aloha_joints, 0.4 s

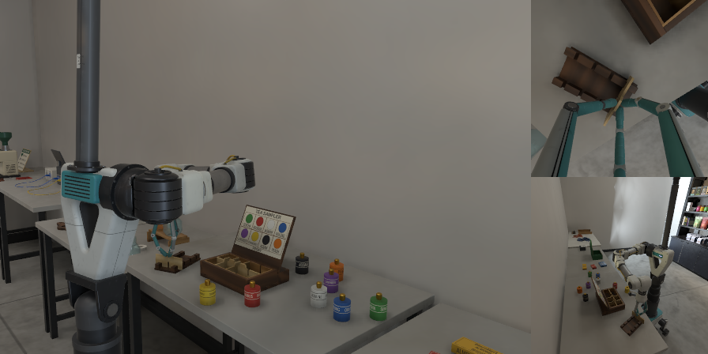R joints 94 -5 -97 74 -88 83 68, 459 219 64, 0 0 -100, -98 -19 0, 7, tips 0 -12 200, 9 5 200, -6 4 200. Torso joints 309. Base. Camera -657 -987 610, 81 56 -16, 57 -82 1
[1.643, -0.093, -1.688, 1.288, -1.541, 1.456, 1.190, 0.04, 0.000, -0.012, 0.200, 0.009, 0.005, 0.200, -0.006, 0.004, 0.200, 0.309, 0.000, 0.000, 0.000]

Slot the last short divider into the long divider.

[1.697, -0.052, -1.650, 1.330, -1.503, 1.508, 1.145, 0.00, 0.000, -0.001, 0.196, -0.004, -0.003, 0.195, 0.006, -0.003, 0.194, 0.309, 0.000, 0.000, 0.000]
